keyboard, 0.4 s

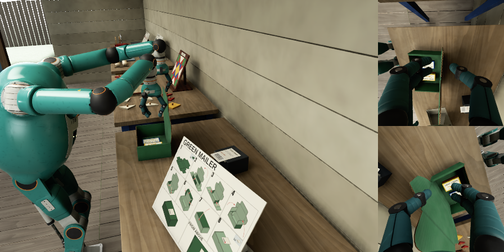R -173 472 1158, 2 100 5, -97 1 23, 38, tips 0 -27 145, 12 28 146, -12 28 146. L -167 457 1468, -3 100 1, 98 3 19, 34, tips 0 26 145, 12 -25 147, -12 -25 147. Base. Camera 1500, -1 42 91, 100 3 0

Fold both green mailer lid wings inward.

R> d66 r16 s10 k2 q20 j1 x12 index 0 -1 0 middle 0 -1 0
